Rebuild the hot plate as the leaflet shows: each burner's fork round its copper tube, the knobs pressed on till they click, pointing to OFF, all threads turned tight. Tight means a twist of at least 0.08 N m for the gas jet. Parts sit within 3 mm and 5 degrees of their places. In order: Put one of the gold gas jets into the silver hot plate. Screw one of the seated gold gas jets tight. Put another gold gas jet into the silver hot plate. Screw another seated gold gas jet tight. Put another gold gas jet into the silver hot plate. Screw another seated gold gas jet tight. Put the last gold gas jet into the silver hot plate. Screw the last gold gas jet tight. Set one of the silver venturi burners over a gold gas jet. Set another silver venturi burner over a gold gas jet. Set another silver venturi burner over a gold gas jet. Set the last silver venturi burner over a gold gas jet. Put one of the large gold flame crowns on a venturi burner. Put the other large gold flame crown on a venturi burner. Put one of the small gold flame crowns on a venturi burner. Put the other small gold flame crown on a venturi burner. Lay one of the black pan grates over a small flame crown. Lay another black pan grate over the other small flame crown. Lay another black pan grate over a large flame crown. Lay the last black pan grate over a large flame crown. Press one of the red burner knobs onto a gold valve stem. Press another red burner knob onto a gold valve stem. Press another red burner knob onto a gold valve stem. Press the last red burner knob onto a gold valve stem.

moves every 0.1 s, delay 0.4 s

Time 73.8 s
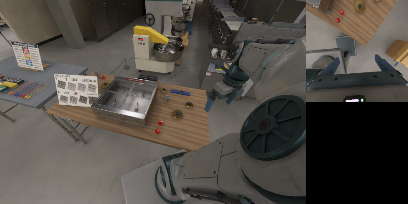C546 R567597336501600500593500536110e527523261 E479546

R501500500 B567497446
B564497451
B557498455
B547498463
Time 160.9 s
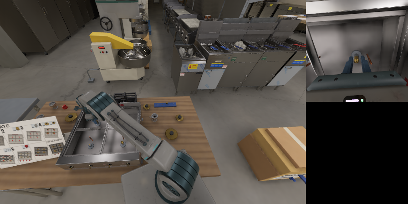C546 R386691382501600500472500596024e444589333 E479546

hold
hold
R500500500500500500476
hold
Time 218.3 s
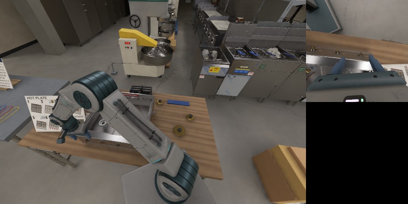C546 R388668335500600501400500493073e453555311 E479546

B465498580
B467498577
B470498571
B474498563
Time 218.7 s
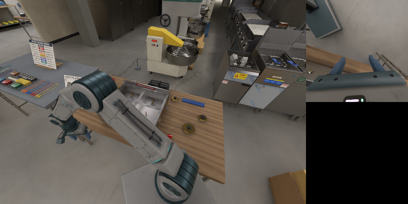C546 R387669335500600501400500493073e453555311 E479546

B478499553
B482499543
R501500502 B487499532
B492499522
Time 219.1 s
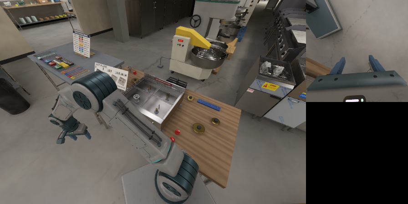C546 R387668335500600502400500493073e453555312 E479546

B497500511
R501500502 B503500506
B510500508
B519500514
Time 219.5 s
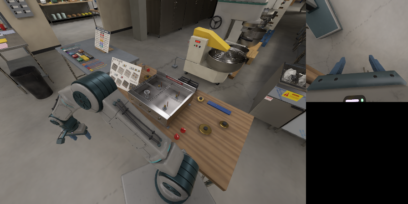C546 R388668336500600502400500493073e454555315 E479546

B527500521
R499500500 B535501527
R499500500 B542501533
B549502536
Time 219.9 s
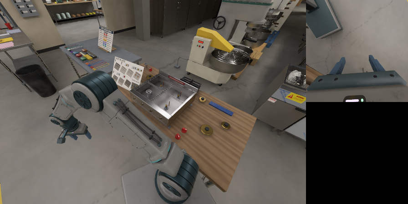C546 R388668336500600502400500493073e453555316 E479546

B555502537
B560503540
B565503542
B569504545
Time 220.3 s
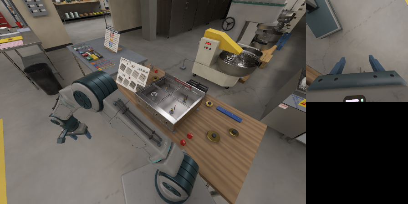C546 R388668336500600502400500493073e452555317 E479546

B573504545
B576504546
B577504546
R500500500 B578505547
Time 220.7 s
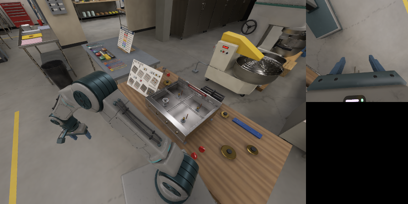C546 R388668336500600502400500493073e452555317 E479546

R500500499 B578505546
B578504544
B576504541
B573504541
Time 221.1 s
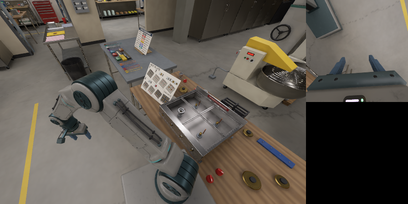C546 R388668336500600501400500493073e452555317 E479546

B569504540
B565503536
B561503532
B555502530
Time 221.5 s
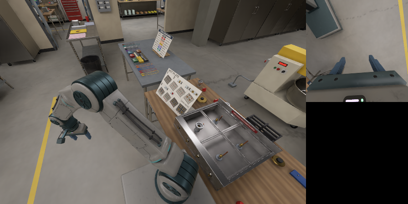C546 R388668335500600501400500493073e452555317 E479546

B549502527
B542502523
B535501520
B527501514
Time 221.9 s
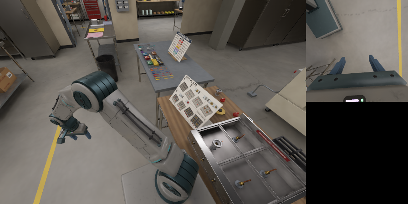C546 R388668335500600501400500493073e452555316 E479546

R501499501 B519501508
B511501505
B505501501
B505501494
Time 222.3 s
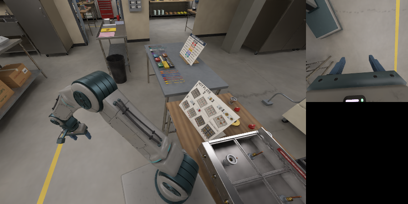C546 R388669335500600501400500493073e454555315 E479546

R500500499 B510501484
B517500472
R500501503 B524500458
R501500502 B531499446
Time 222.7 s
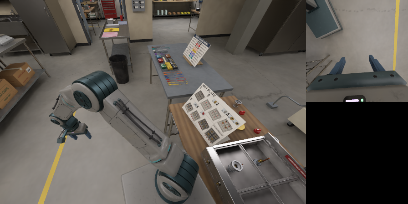C546 R388668336500600501400500493073e454555315 E479546

R501500502 B536498435
B541497425
R501500502 B545496418
B549496414
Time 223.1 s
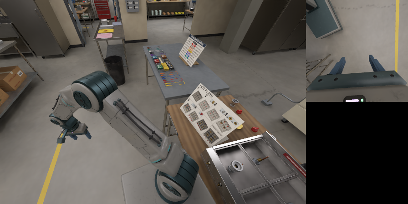C546 R388668336500600502400500493073e454555318 E479546

B552495410
B554495408
R501500501500501500500 B555494406
B555494408
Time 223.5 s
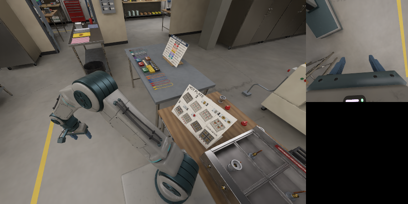C546 R388668336500600502400500493073e455555320 E479546

B554494410
B553494415
B550495420
B547495427
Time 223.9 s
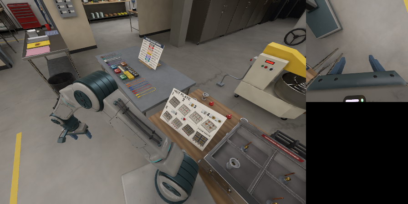C546 R388668337500600502400500494073e455555320 E479546

R500499499 B543496435
R500499498 B538496442
B533497452
B527497460
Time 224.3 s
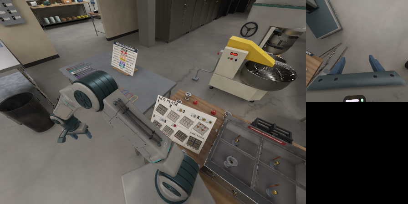C546 R388669336500600501400500494073e455555319 E479546

R500499499500499500500 B520498472
B513498481
R500499498 B506498491
R500500497
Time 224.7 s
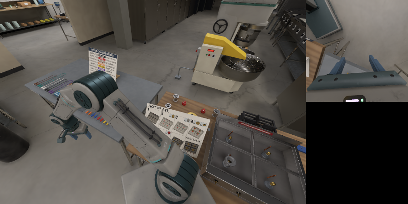C546 R388668336500600501400500494073e454555317 E479546

R500500498
hold
hold
hold
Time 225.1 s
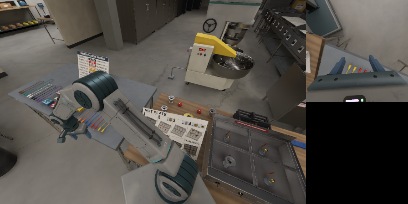C546 R388668336500600501400500493073e454555315 E479546

hold
hold
hold
hold
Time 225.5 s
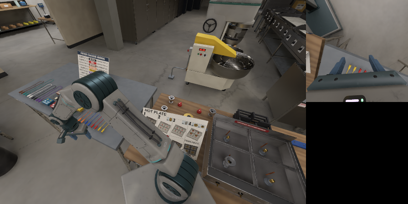C546 R388668336500600501400500493073e454555315 E479546

hold
B500500500 E496500
E479499
E449498
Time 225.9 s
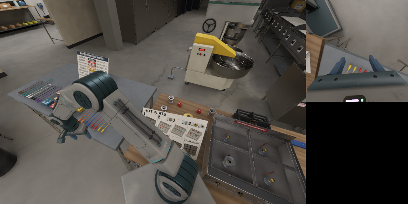C546 R388668336500600501400500493073e454555315 E479546

E414497
E382496
E362495
E356495
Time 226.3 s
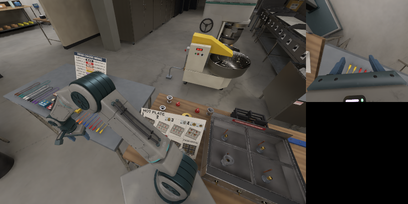C546 R381668329500600501401500486073e449555312 E475546

E365495
E389496
E424497
hold
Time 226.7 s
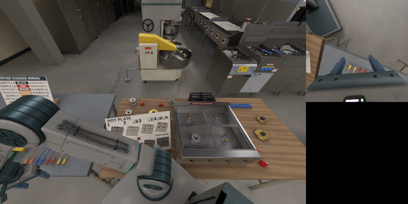C545 R351669272500600501416500446073e419555286 E450545

hold
hold
hold
hold
